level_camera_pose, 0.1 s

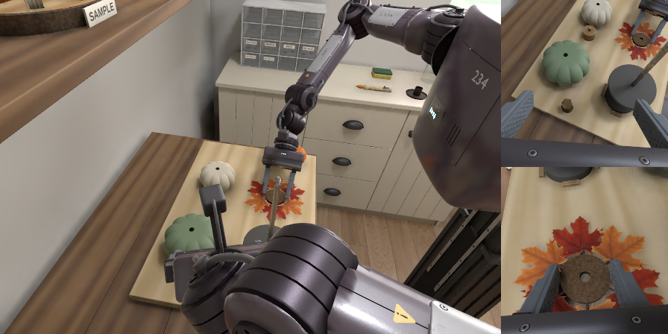R 100 609 598, -18 64 -74, -97 0 24, 55. L -28 398 260, -12 71 70, 98 0 18, 110. Camera 649, 3 66 75, 100 -5 0
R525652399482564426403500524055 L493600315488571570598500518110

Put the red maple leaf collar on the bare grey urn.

R525648399482565426403500524045
